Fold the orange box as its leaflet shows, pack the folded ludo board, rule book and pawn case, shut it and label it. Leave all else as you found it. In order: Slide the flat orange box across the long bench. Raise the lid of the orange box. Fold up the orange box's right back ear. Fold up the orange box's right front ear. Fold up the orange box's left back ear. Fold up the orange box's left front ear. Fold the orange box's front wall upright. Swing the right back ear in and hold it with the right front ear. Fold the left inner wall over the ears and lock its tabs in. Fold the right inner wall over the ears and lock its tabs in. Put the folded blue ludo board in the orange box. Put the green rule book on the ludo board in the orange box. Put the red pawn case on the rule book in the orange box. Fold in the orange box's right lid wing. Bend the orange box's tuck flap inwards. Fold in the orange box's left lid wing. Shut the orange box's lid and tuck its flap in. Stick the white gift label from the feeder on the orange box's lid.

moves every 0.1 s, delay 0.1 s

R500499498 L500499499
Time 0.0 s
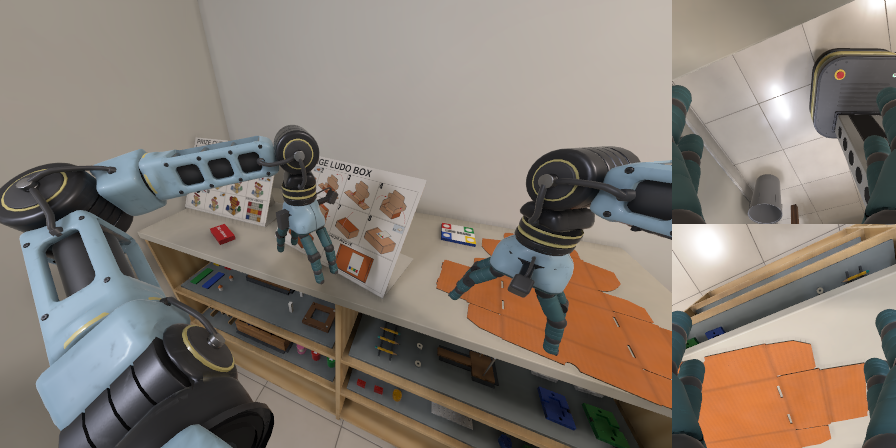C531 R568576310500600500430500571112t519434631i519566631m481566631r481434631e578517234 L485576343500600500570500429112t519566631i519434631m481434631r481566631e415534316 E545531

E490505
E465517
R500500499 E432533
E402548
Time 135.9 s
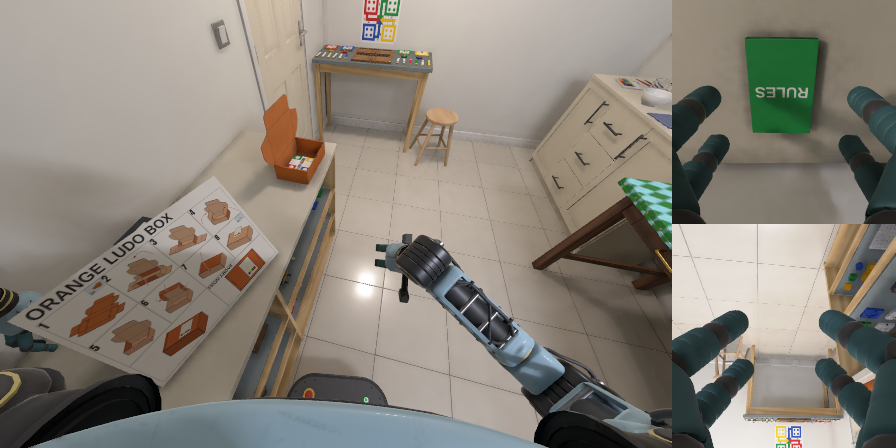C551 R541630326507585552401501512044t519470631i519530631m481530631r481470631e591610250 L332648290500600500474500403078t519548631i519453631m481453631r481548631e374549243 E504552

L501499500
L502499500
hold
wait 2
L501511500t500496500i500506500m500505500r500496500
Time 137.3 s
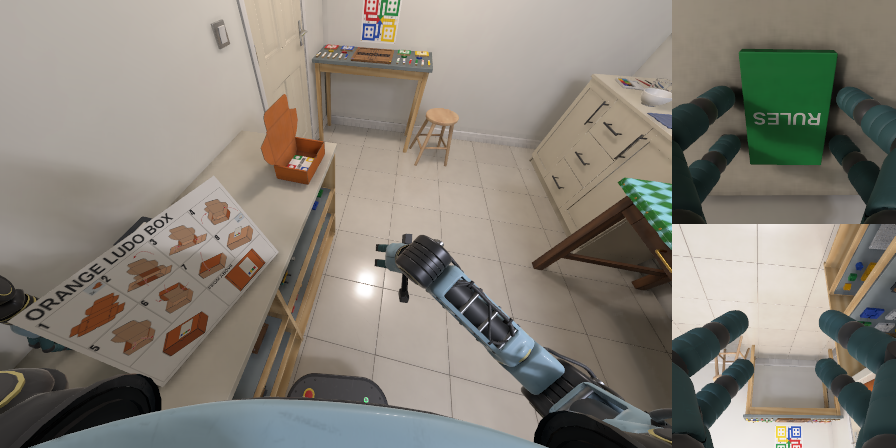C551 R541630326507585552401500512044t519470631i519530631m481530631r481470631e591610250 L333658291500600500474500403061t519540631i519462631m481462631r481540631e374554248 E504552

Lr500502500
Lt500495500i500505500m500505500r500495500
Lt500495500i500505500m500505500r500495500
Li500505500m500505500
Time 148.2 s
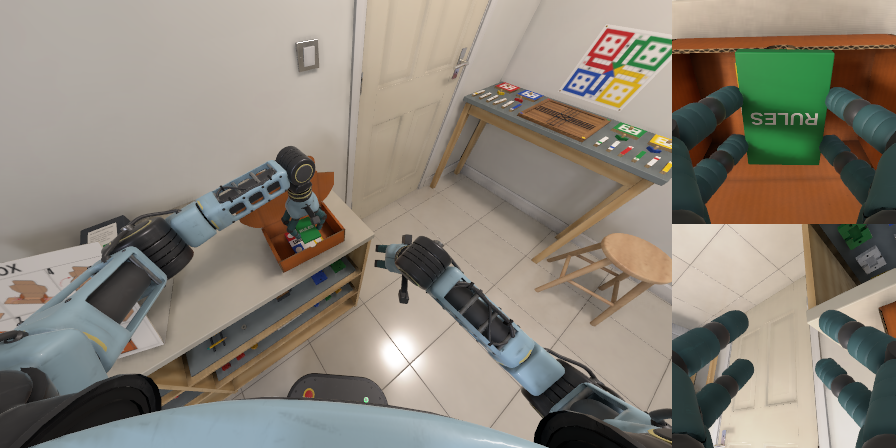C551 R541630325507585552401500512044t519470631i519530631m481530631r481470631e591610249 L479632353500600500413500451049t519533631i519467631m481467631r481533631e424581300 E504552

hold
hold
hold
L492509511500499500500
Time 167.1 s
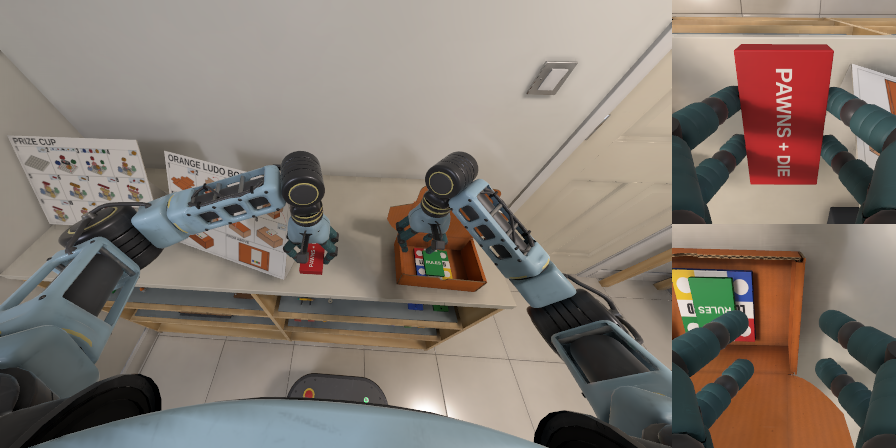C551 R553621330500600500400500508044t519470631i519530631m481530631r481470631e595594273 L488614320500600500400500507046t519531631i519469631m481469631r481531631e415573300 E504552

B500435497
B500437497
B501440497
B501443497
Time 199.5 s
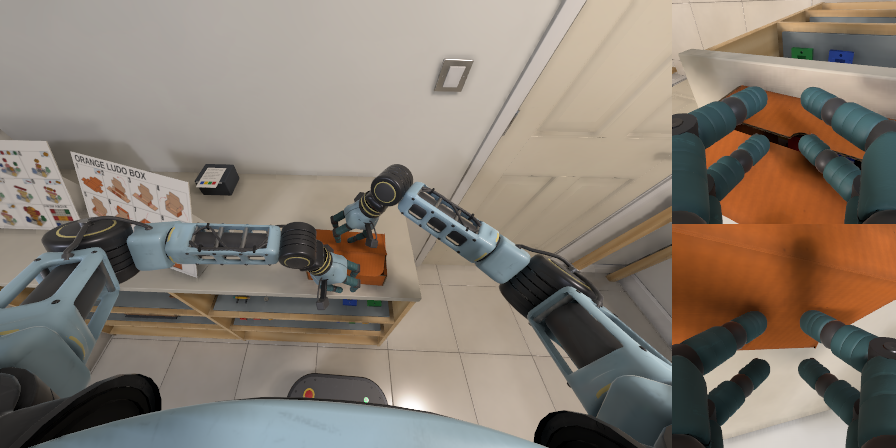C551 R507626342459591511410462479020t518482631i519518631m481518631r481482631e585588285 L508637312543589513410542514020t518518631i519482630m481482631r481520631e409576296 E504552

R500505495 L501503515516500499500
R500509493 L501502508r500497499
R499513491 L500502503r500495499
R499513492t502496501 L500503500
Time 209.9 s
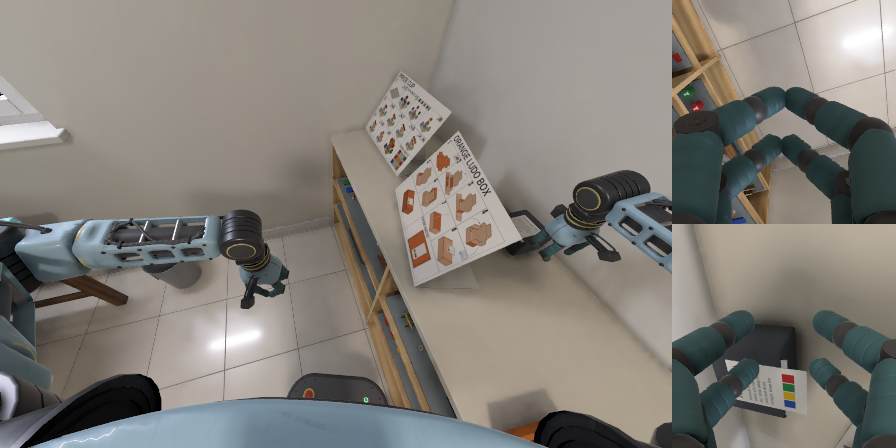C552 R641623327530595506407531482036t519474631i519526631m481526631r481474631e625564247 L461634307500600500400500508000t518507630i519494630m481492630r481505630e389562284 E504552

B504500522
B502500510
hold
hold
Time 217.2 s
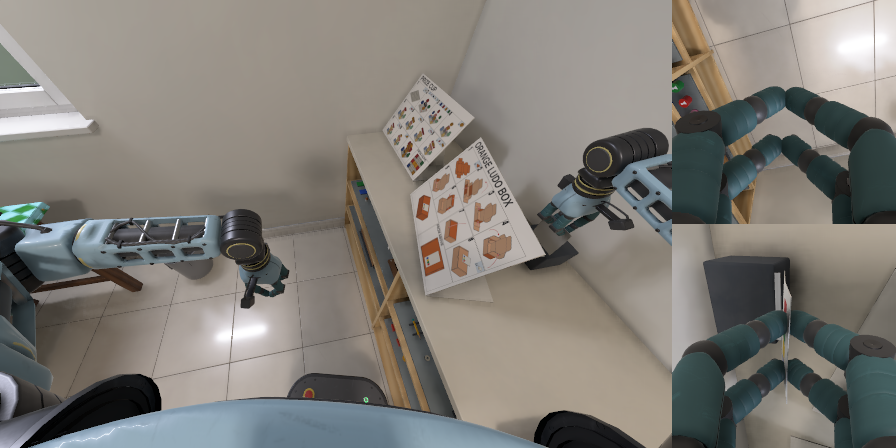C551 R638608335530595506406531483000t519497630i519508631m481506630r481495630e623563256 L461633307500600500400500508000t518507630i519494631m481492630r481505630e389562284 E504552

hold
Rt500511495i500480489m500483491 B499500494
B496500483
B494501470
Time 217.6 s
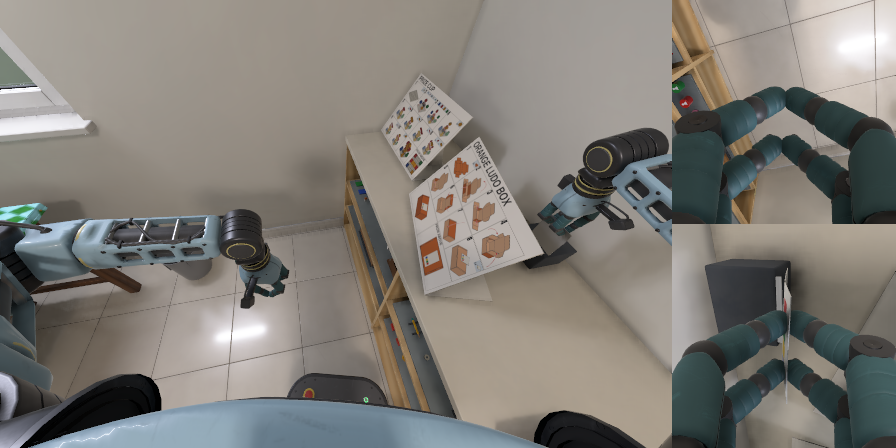C552 R638608335530595505406531483000t519497630i519508631m481506630r481495630e623563255 L461634307500600500400500508000t518507630i519494631m481492630r481505630e390562284 E504552

B492501459
B489502449
Li500503498 B487502440
B486502433
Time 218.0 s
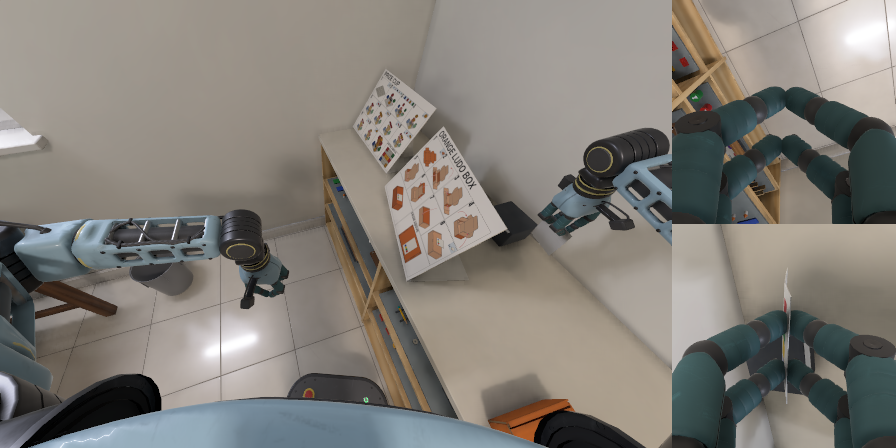C552 R638608335530595506406531483000t519497631i519508631m481506630r481495630e623563255 L461634307500600500400500508000t518507630i519494630m481492630r481505630e389562284 E504552

B486502428
B485502425
B484503424
Lm500504499 B484503425
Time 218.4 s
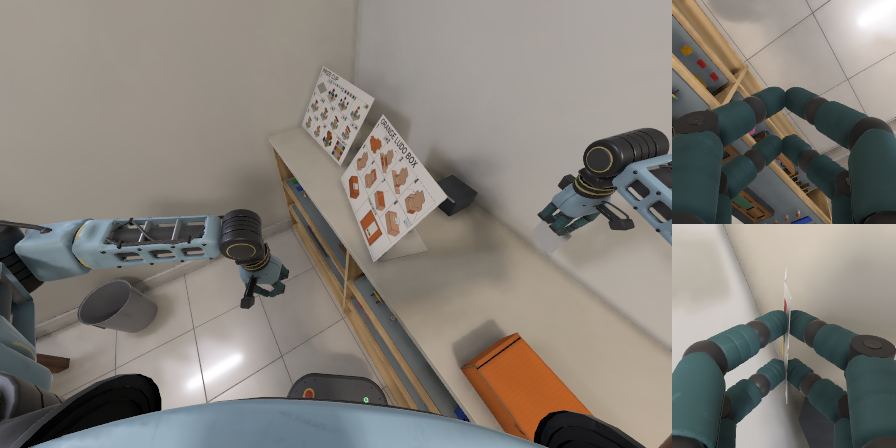C552 R638609335530595506406531483000t519497631i519508631m481506630r481495630e623563255 L461634307500600500400500508000t518507630i519494630m481492630r481505630e389562284 E504552

B485502427
B486502432
B488502440
Lr500496498 B490502449
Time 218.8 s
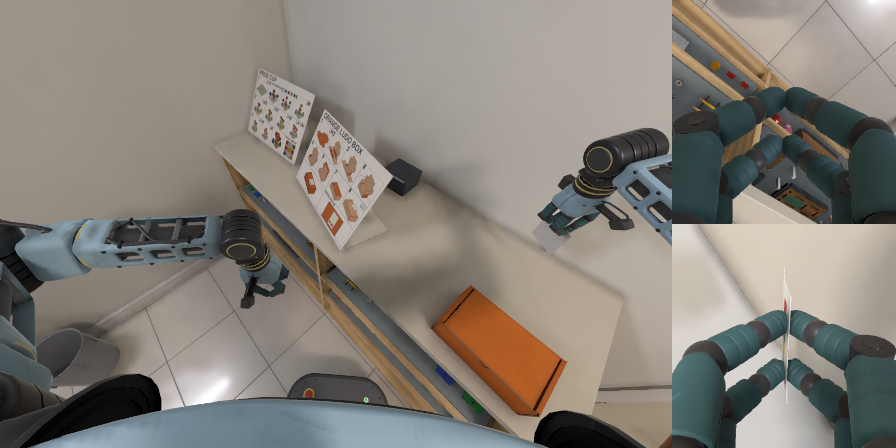C551 R638608335530595506406531483000t519497631i519508631m481506630r481495630e623563256 L461633308500600500400500508000t518507630i519494630m481492630r481505630e389562285 E504552

B492501458
B493501469
B496500481
B498500492
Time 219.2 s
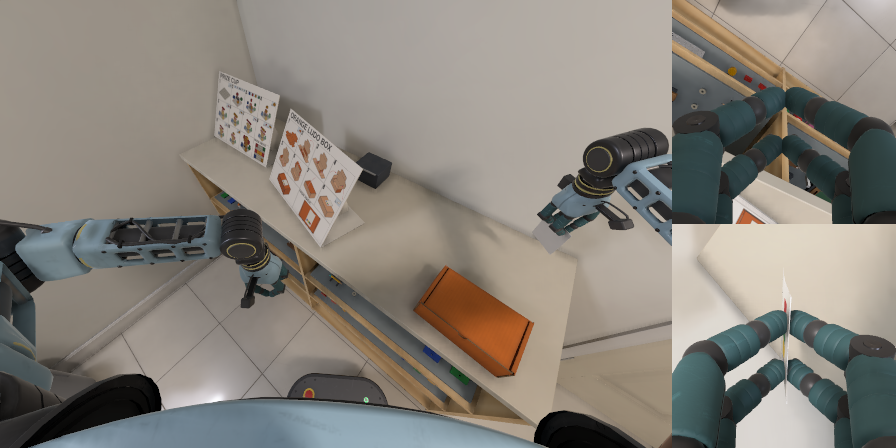C551 R638608335530595506406531483000t519497631i519508631m481506630r481495630e623563256 L461633308500600500400500508000t518507630i519494630m481492631r481505630e389562285 E504552

B499499492
B498498483
B497496470
B495494458
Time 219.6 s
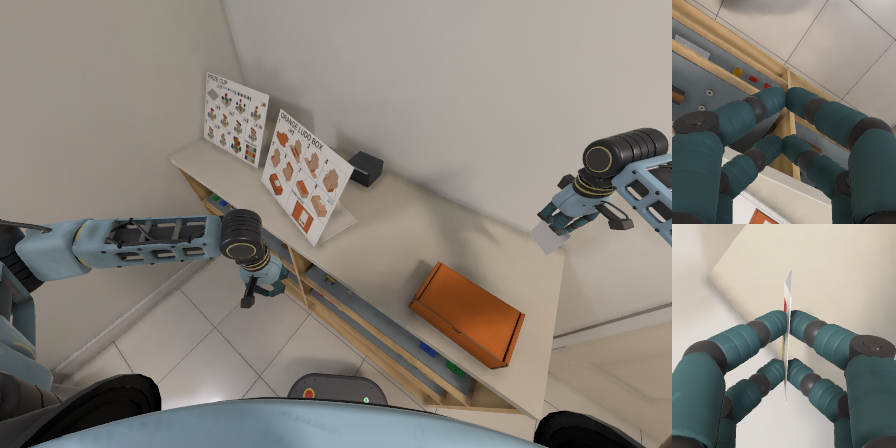C552 R638608335530595505406531483000t519497631i519508631m481506630r481495630e624563255 L461634307500600500400500508000t518507630i519494630m481492631r481505630e390562284 E504552

B494493448
B493492440
B492492433
B491491428
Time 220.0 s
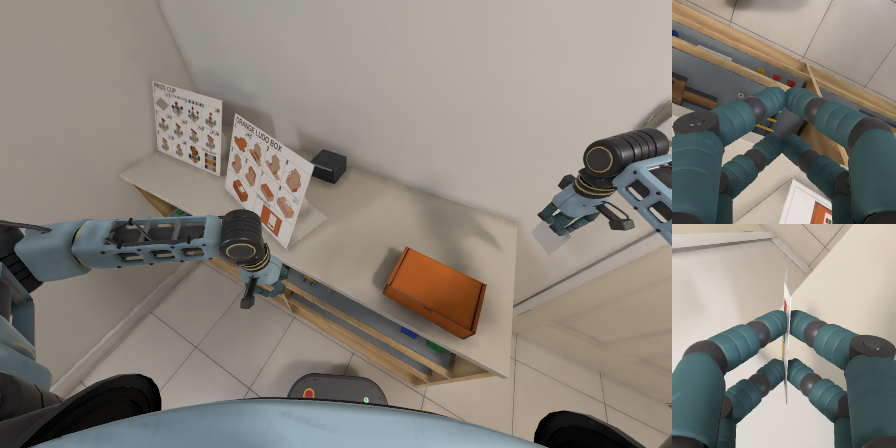C551 R638608335530595506406531483000t519497631i519508631m481506630r481495630e623563255 L461634307500600500400500508000t518507630i519494630m481492631r481505630e389562284 E504552

B491491424
Rr500515493 B491490423
Lm500503499 B490490425
B491491428
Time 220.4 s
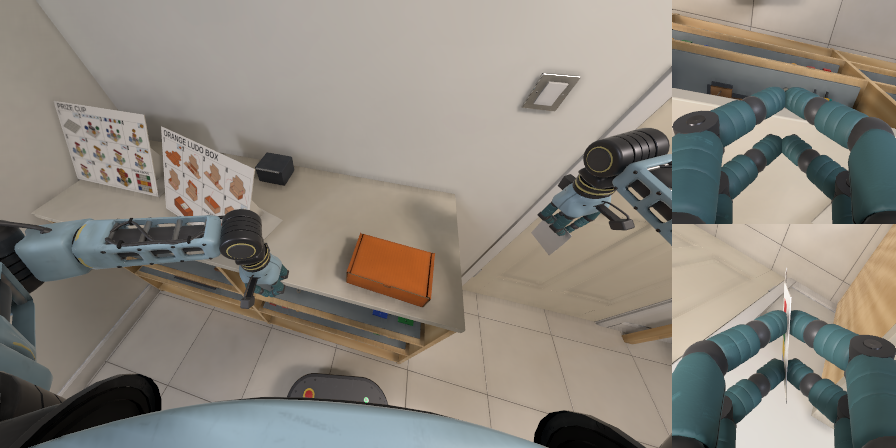C551 R638608335530595506406531483000t519497631i519508631m481506630r481495630e623563255 L461634307500600500400500508000t518507630i519494630m481492631r481505630e389562284 E504552

Li500504499 B492492433
B493493440
Lm500503498 B494493449
B495494458
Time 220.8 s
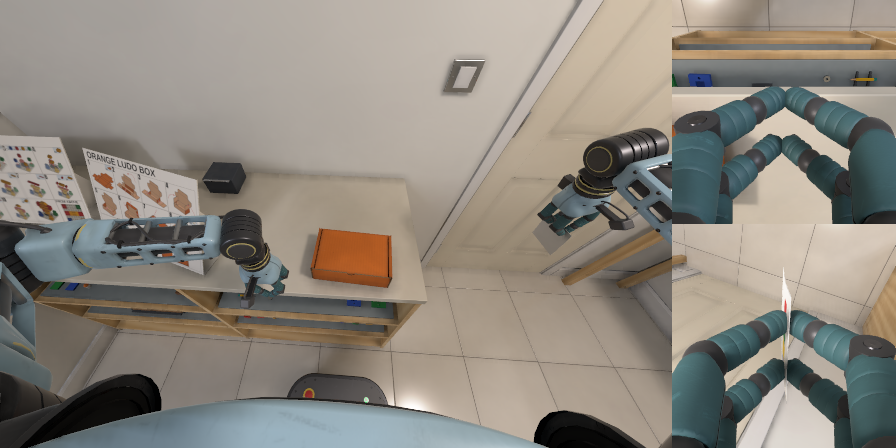C551 R638608335530595506406531483000t519497631i519508631m481506630r481495630e623563256 L461633308500600500400500508000t518507630i519494631m481492631r481505630e389562284 E504552

B496496469
Lr500497499 B498498481
Lm500503499
hold
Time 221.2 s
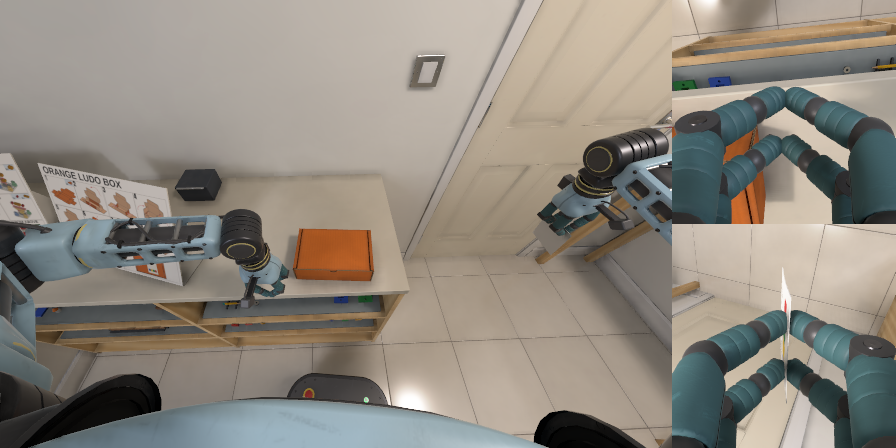C551 R638608335530595506406531483000t519497631i519508631m481506630r481495630e622563256 L460633308500600500400500508000t518507630i519494631m481492630r481505630e389562285 E504552

hold
hold
hold
R478501497505492496500 L503497507500507500500
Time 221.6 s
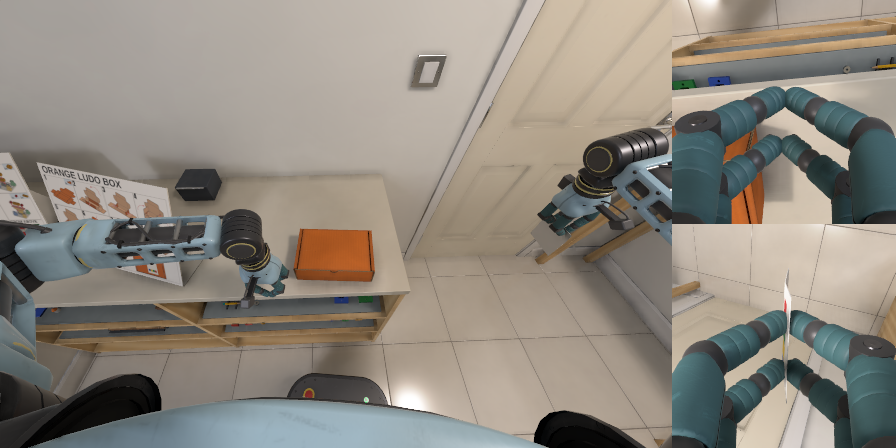C551 R638608335530595506406531483000t519497631i519508631m481506630r481495630e623563256 L461634307500600500400500508000t518507630i519494631m481492630r481505630e389562284 E504552

R456502497509485492500 L505495516500514500500
R439504495512479489500 L506493522500519500500
R433505494513477489500 L506493524500521500500
R432506494513477490500 L507492524500521500500
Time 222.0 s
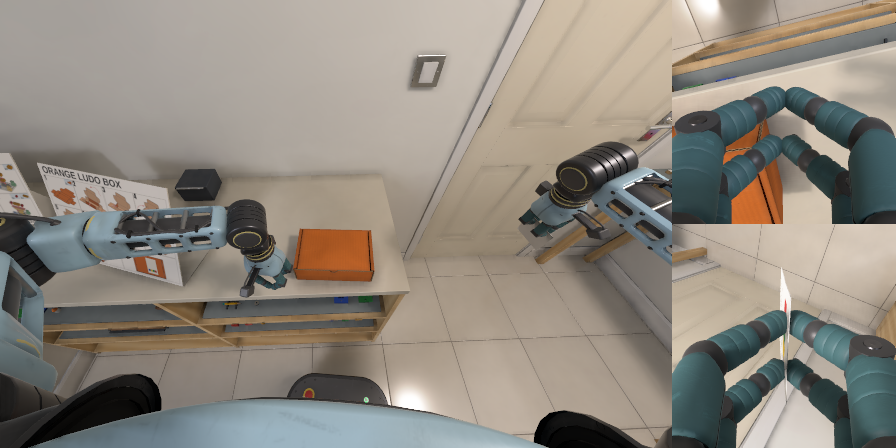C551 R622609335538589524416544469000t519497631i519508631m481506630r481495630e625562249 L463632314500600500404500527000t518507630i519494631m481492630r481505630e392562288 E504552

R433507495513478490500 L508492524501521500500
R434507495513478490500t500510495r500516491 L508492524501521500500
R434506495513479490500 L509493524501521500500
R434505495512480491500 L508492524500521500500r500496498
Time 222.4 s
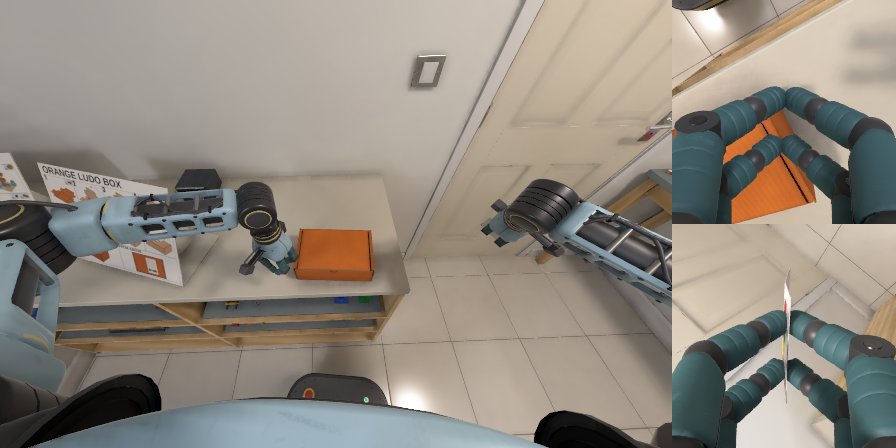C551 R599612334540579547433560457000t519496631i519507631m481506630r481495630e625565249 L466629323500600500414500550000t518507630i519494631m481492630r481505630e397561292 E504552

R434504495511481491500 L508492524500521500500
R434504496511481491500 L508492524500522500500
R435504496511482491500 L508492524501522500500m500504499
R435503496510482492500e479527525 L508492524501521500500
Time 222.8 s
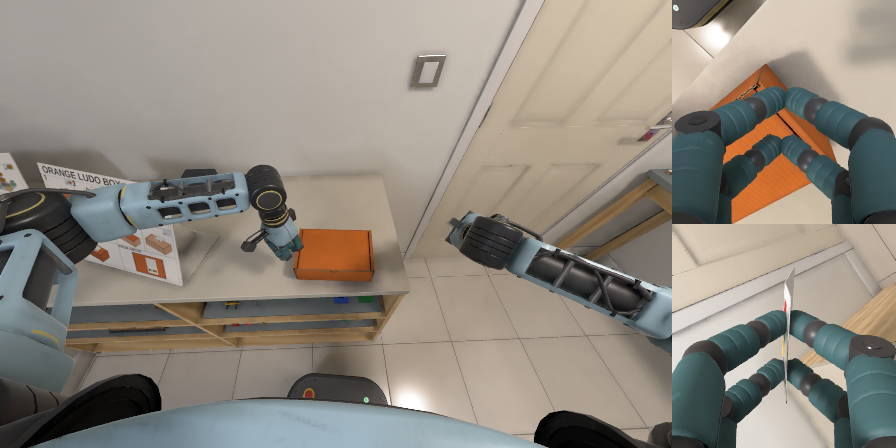C551 R576613334536567565450573453000t519496631i519507631m481506630r481495630e620574255 L469627331500600500430500571000t518507630i519494631m481492630r481505630e402560296 E504552

R435504495510483492500e476526527 L508492524501521500500
R436504496510483492500e472526527 L508493524500521499500t500499499i500503498
R436505496510484493500 L508493524500521499500
R436505496509485493500 L508492524501521500500e518495511
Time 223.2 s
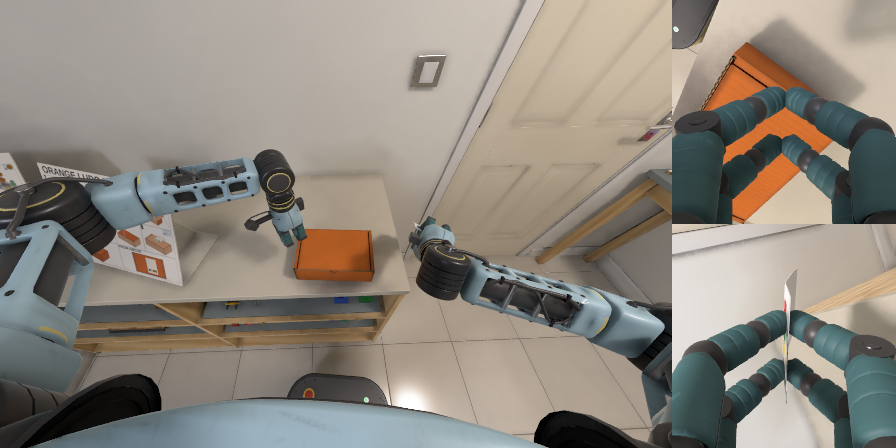C551 R554615333528555579467582453000t519496631i519507631m481506630r481495630e611584264 L472624340500600499450501586000t518508630i519494630m481492630r481505630e407559300 E504552

R436506496509485493500 L508492524501521500500e517493510
R437507496508486493500 L508492523501521500500i500503499
R437509496508486493500 L508492523501521500500r500497499
R437511496508486494500 L508492523501521500500t500500501i500500501m500501501r500502501
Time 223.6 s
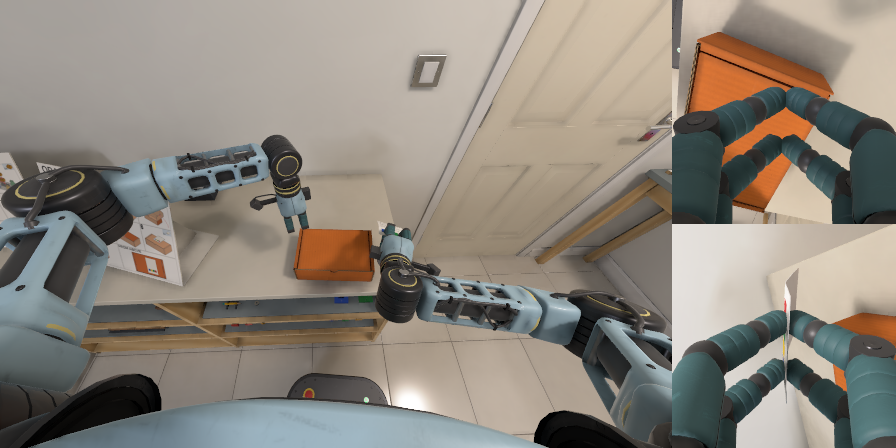C551 R532617332518545587483589458000t519496631i519507631m481506630r481495630e597592273 L475622348500600500473500596000t518508630i519494630m481492630r481505630e414557303 E504552

R437513496508486494500 L508492524501521500500
R438515496507487494500 L508492524500521500500t500499501
R442516496507488494500 L508492522500520500500t500499499i500503498m500503498r500497498
R460512497505491496500 L506494515501514500500t500491495i500516491m500515491r500485491
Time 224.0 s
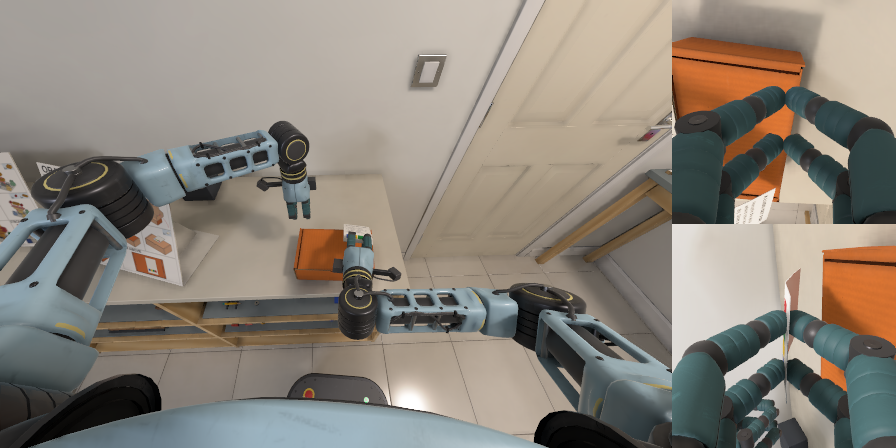C551 R510621332508536593496593464000t519496631i519507631m481506630r481495630e582597278 L478619357500600499498501600000t518508631i519494631m481493631r481507631e421556306 E504552

R480506498 Lt500483490i500526483m500525483r500474483
Lt500484491
R500500499 L501499499t500491495i500515491m500514491r500485491
L501500499500500500500t500499499i500505497m500504497r500495497
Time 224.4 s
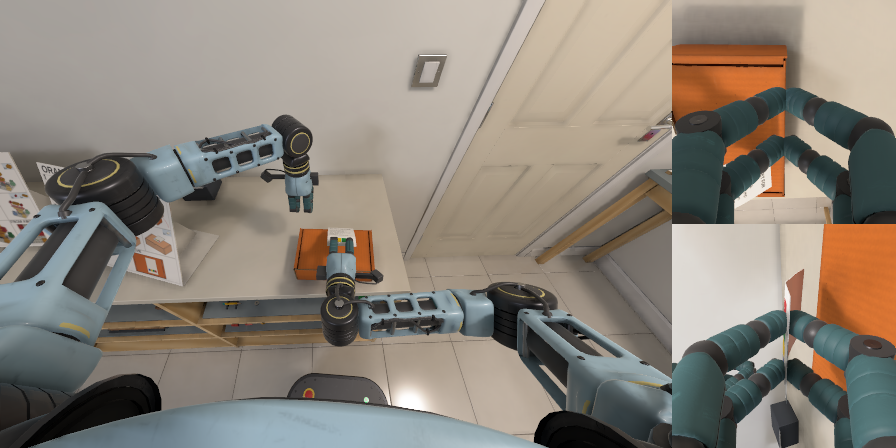C551 R505623332504533594499594467000t519496631i519507631m481506630r481495630e579598279 L479618359500600500504500600000t518506629i519496630m481495629r481505629e423556307 E504552

Lt500502500i500500499m500500499r500500499
hold
Lm500501500
Li500501500
Lt500492497i500512494m500512494r500488494
R501500499 L500498498t500485492i500522486m500522486r500478486
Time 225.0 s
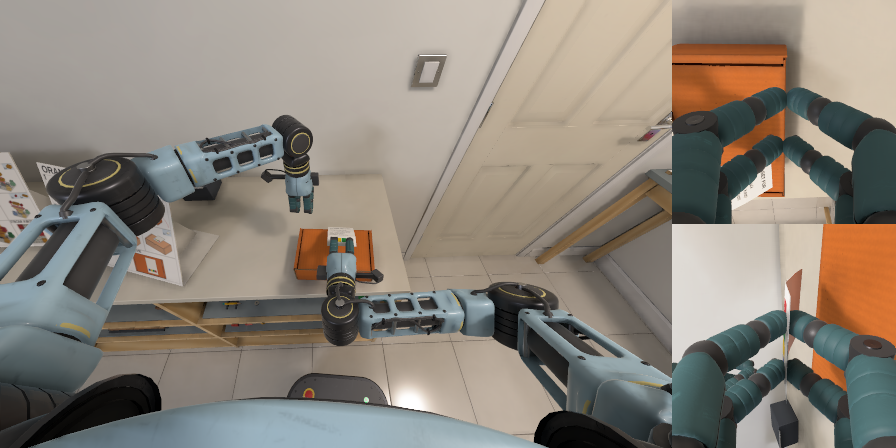C551 R505623332504534594499594466000t519496631i519507631m481506630r481495630e579598279 L479619359500600500504500600000t518508629i519495629m481493629r481506629e423556307 E504552

R502500499 Lt500485492i500522486m500522485r500478486
Lt500492496i500513493m500513493r500487493
Lt500499500i500503499m500503499r500497499
Lt500503501i500498501m500498501r500502501
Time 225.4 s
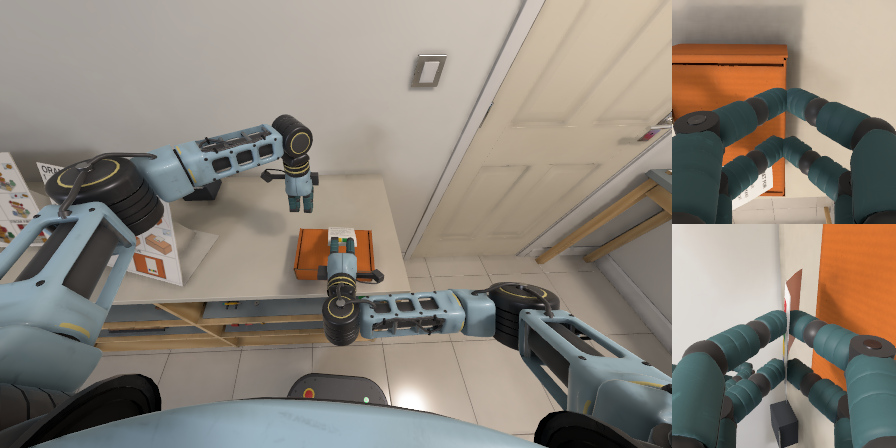C551 R505623332504534594499594466000t519496631i519507631m481506630r481495630e579598278 L479618359500600500504500600000t518507629i519496629m481494629r481505629e423556307 E504552

Li500498500
Li500499500r500501500
R500504499499500500500i500479488m500483490 L511502496t500496498i500506497m500505497r500495497
R501513498497500500500 L530507491t500488494i500517490m500516490r500484490
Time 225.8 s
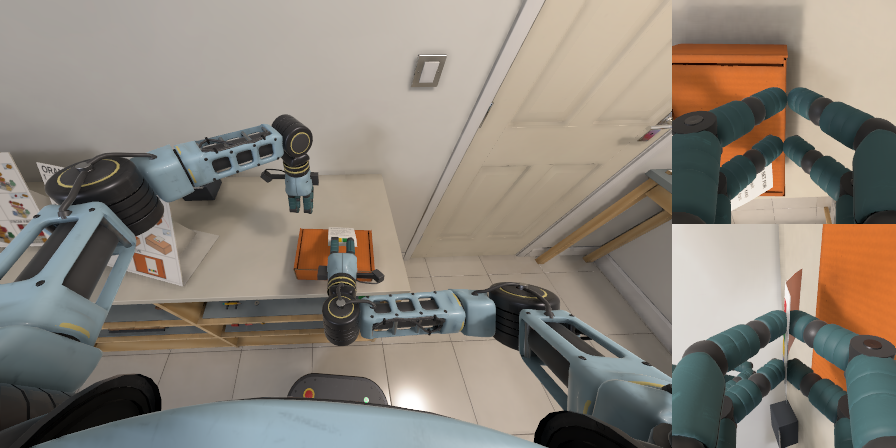C551 R505624332504534594499594466000t519496631i519507631m481506630r481495630e579598278 L479619359500600500504500600000t518509629i519495629m481493629r481507629e423556307 E504552

R501520498494500500500 L547512486t500482490i500526482m500525482r500475482
R502523497491500501500 L556515483t500488494i500517490m500516490r500484490e540506507
R502522497487500501500 L556520484t500496499i500507497m500506497r500494497
R501519497484500501500 L551528485t500502501i500498501m500497501r500503501
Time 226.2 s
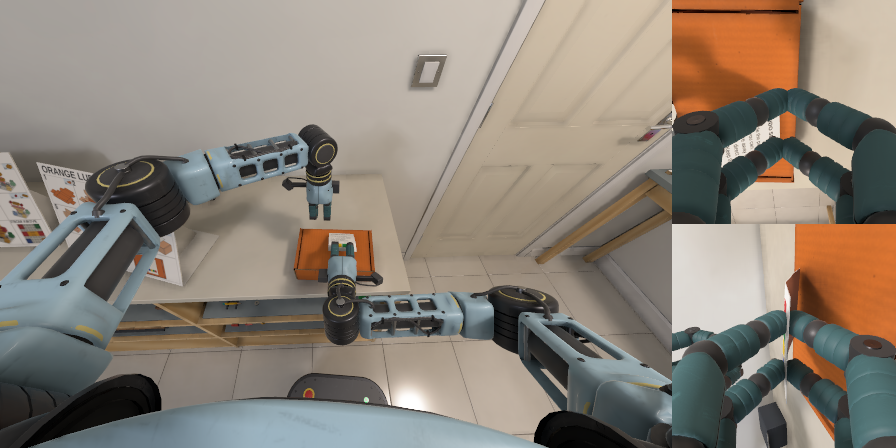C551 R506631331504543590498590457000t519496631i519507631m481506630r481495630e579600277 L496624354500600500504500600000t518507629i519496628m481494628r481505627e435559309 E504552

R500516498482500501500 L538528488t500502501i500498501m500497501r500503502
R500513498481500501500 L522519493
R499510499484500500500 L508514496t500497499i500504498m500505498r500495498
R499505499490499500500 L502518497t500489494i500516490m500518491r500482490
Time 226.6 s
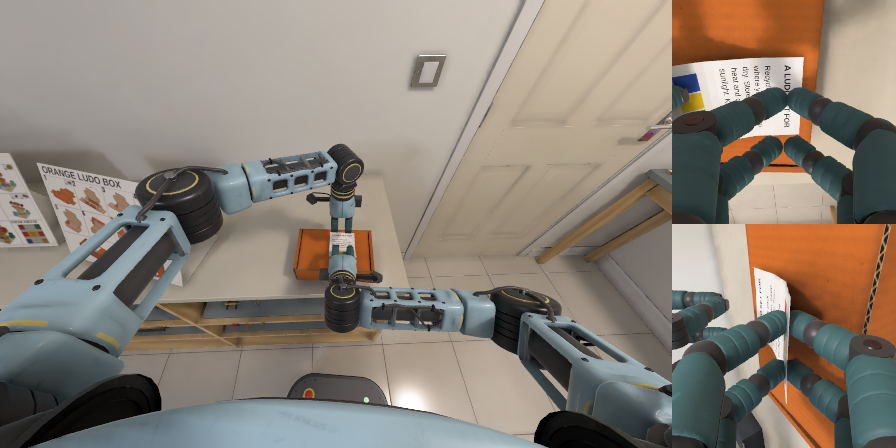C551 R506637330504561579497579439000t519496631i519507631m481506630r481495630e579599277 L506632351500600500504500600000t518509630i519495629m481492628r481507629e444563309 E504552

L499522498t500483490i500525483m500526484r500474483
L499521498t500490494i500516490m500517490r500483490
L500516498t500497499i500506497m500507497r500493497
L500513498t500504501i500497501m500498501r500502501
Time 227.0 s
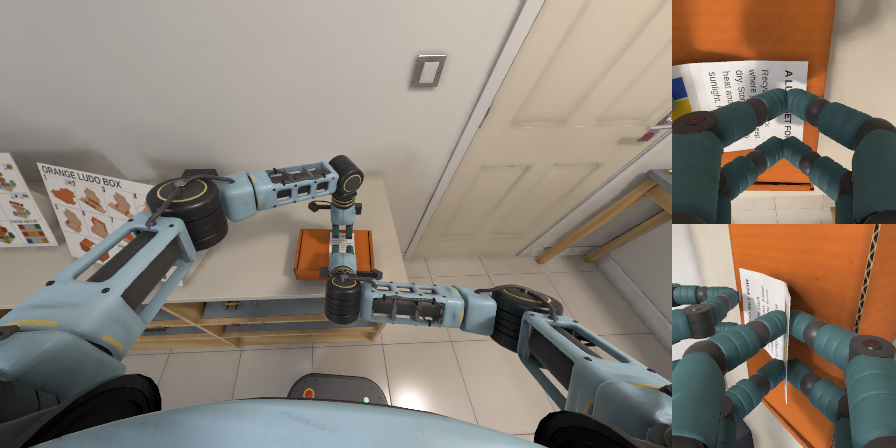C551 R506638330503564577498577436000t519496631i519507631m481506630r481495630e579599277 L506639351500600500504500600000t518508628i519496628m481494628r481505628e445567308 E504552

L499509499t500503501m500498501r500502501
L499505499t500502501i500497501
Lt500499500i500503499m500504498r500495498
Lt500490496i500516491m500517491r500483491
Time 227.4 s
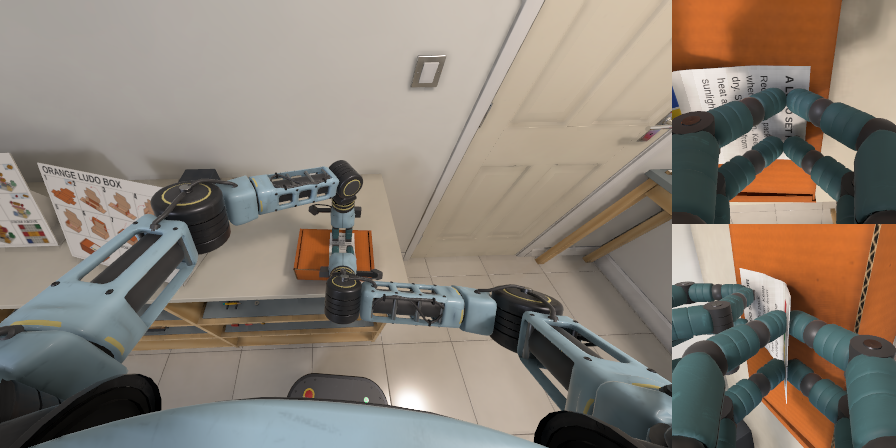C551 R506638331503564577498577436000t519496631i519507631m481506630r481495630e579599277 L506641351500600500504500600000t518509628i519494628m481492629r481507629e445568308 E504552

Lt500483491i500526483m500526483r500474482
Lt500483492i500524484m500526484r500475483
Li500524485r500475484
L500501498t500483492m500526484r500474484
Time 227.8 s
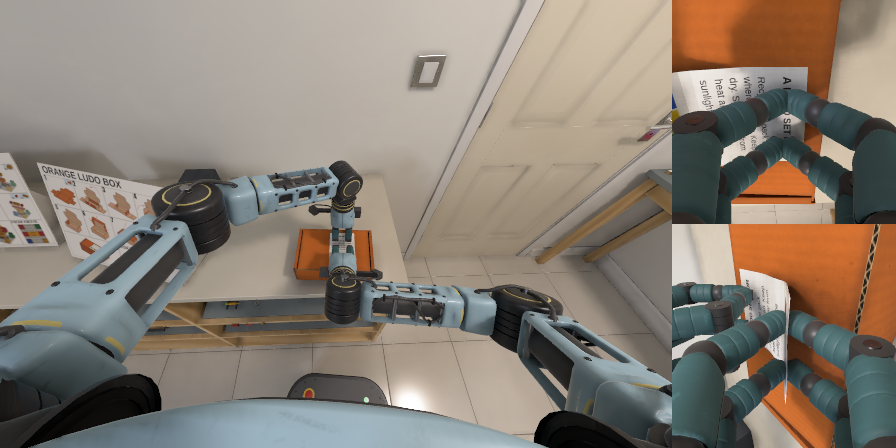C551 R506637331503564577498577436000t519496631i519507631m481506630r481495630e579599277 L506641351500600500504500600000t518507628i519497627m481495628r481505628e445568308 E504552

R499499499 Li500525485
Li500525484m500527484
Lr500473483
Lt500482491i500526483
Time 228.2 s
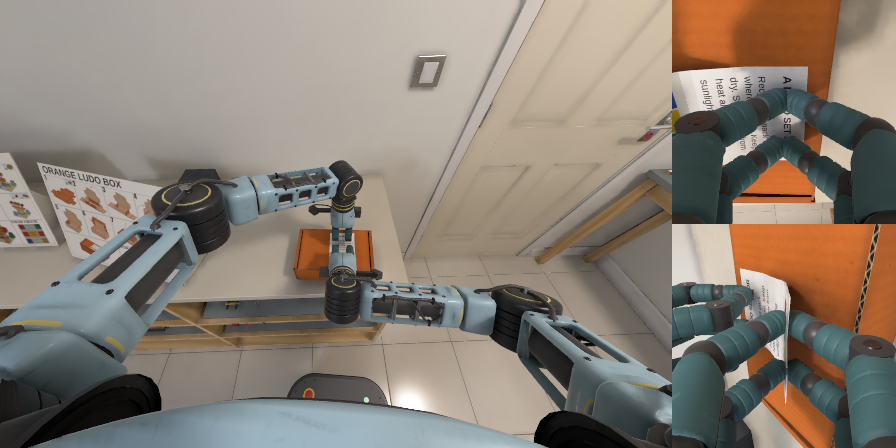C551 R506637331503564577498577436000t519496631i519507631m481506630r481495630e579599277 L506641351500600500504500600000t518507628i519497628m481495629r481505629e445568308 E504552

R499500499 Lm500527483
hold
Li500527483m500528483r500472483
Rt500507497i500485492m500486493r500512494
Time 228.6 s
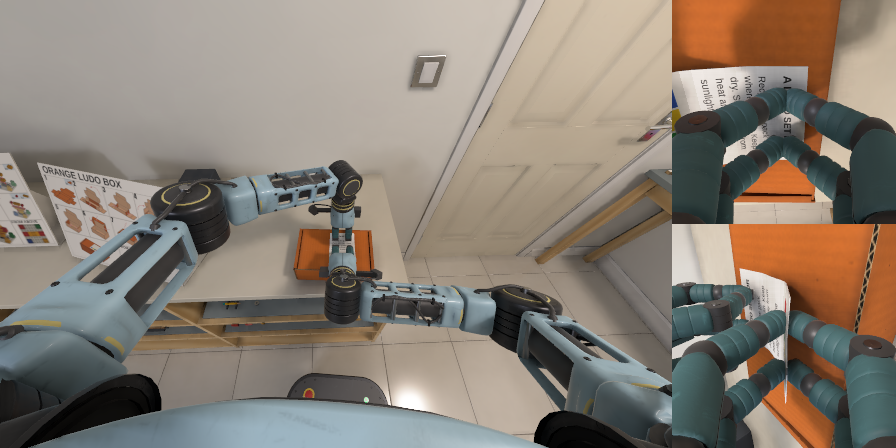C551 R506638331503564577498577436000t519496631i519507631m481506630r481495630e579599277 L506641351500600500504500600000t518506629i519496629m481495629r481504629e445568308 E504552

Rt500503499i500495498m500495498r500504498 Lm500528482r500472482
Rt500499500i500501500m500501500r500499500
Rt500497500i500503500m500503500r500497500
Rt500495500i500505500m500505500r500495500
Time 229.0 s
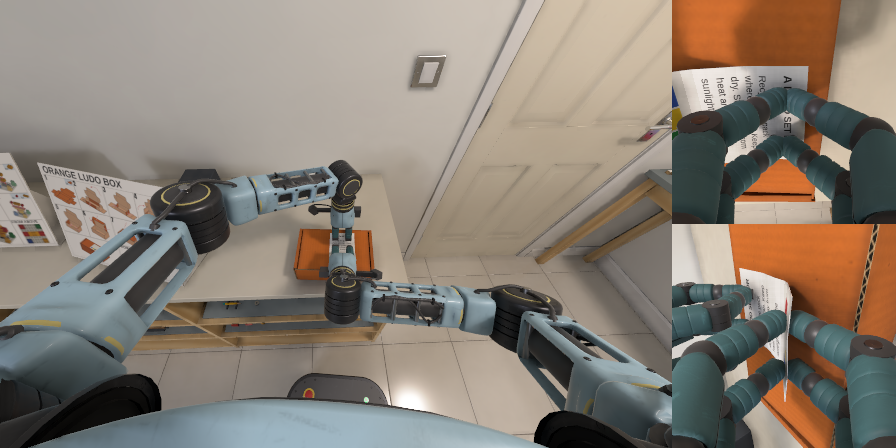C551 R506638331503564577498577436000t519494631i519509631m481509631r481493631e579599278 L506641351500600500504500600000t518506629i519497629m481495630r481504630e445568308 E504552

Rt500489500i500510500m500510500r500490500
Ri500510500m500507500r500492500
Rt500494500i500509499m500503500
R500499499i500507499
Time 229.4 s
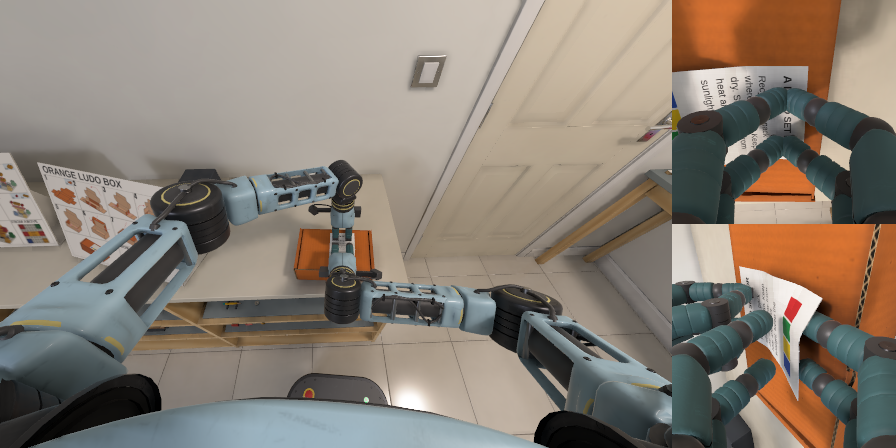C551 R505638331503564577498577436018t519484631i519518631m481516631r481485630e579599277 L506641351501600500504500600000t518506629i519497629m481495630r481504630e445568308 E504552

R500499498i500505500r500499501
R500498497 Li500527482
R500498496
Ri500501500
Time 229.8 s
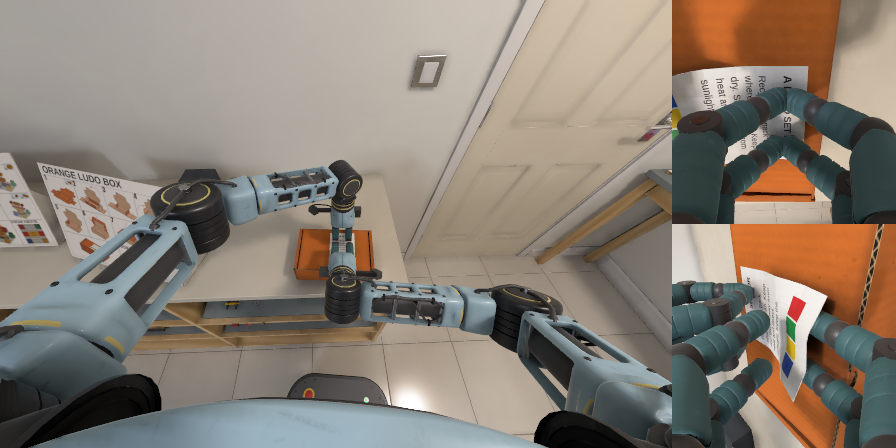C551 R505637331503564577498577436021t519484631i519521631m481516631r481484631e579599277 L506641351501600500504500600000t518507629i519497629m481495630r481504630e445568308 E504552

R500499496
Ri500499500
R500499498i500496500
R500499498i500495500
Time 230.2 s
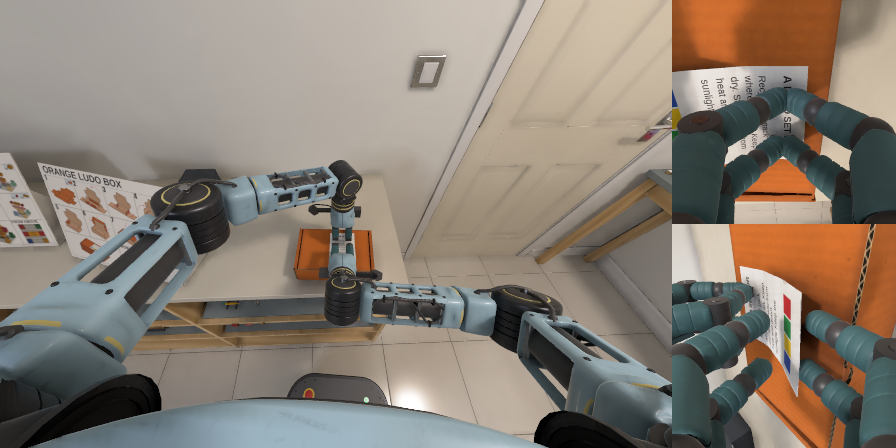C551 R505637330503564577498577436020t519484631i519520631m481516631r481484631e579599278 L506641351501600500504500600000t518507629i519497629m481495630r481504630e445568308 E504552

hold
R500500498
R500500498
R500500497
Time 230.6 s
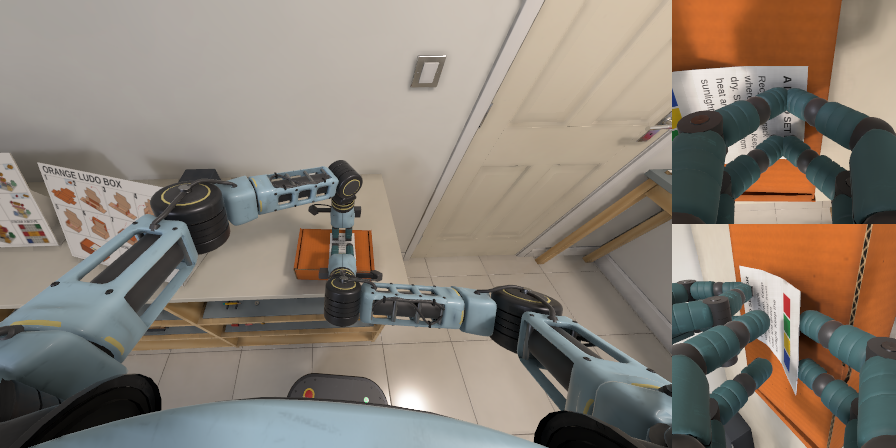C551 R505637329503564577498577436017t519484631i519516631m481516631r481484631e579599277 L506641351501600500504500600000t518507629i519497629m481495630r481504630e445568308 E504552

R500499496
R500500496
R500500496
R500500494
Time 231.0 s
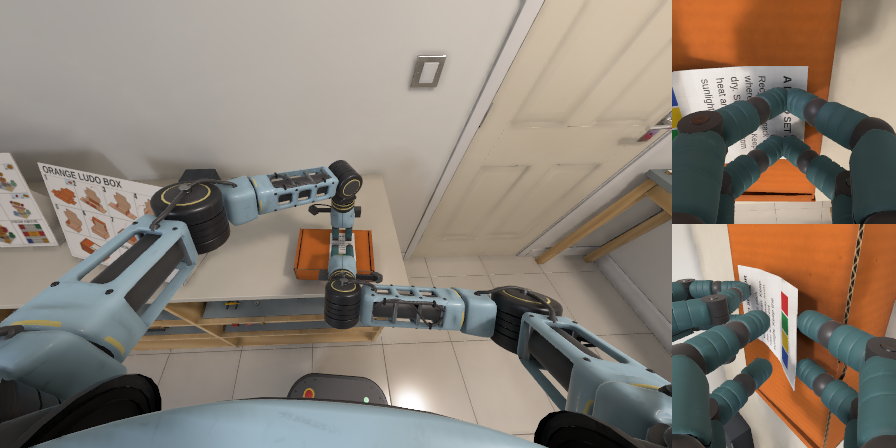C551 R505637328503564577498577436017t519484631i519516631m481516631r481484631e579600277 L506641351501600500504500600000t518507629i519497629m481495630r481504630e445568308 E504552

R500499490
R500499486
R499499489
hold
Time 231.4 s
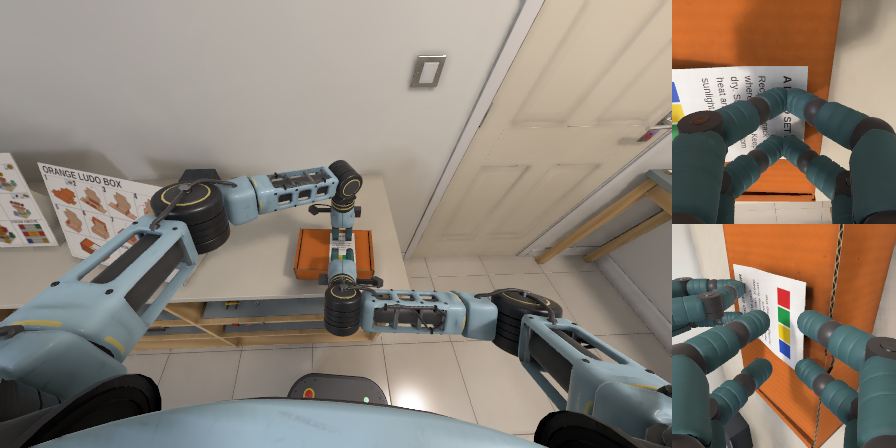C551 R505637325503564577498577436017t519484631i519516631m481516631r481484631e580600276 L506641351501600500504500600000t518507629i519497629m481495630r481504630e445568308 E504552

hold
R500500499
hold
hold
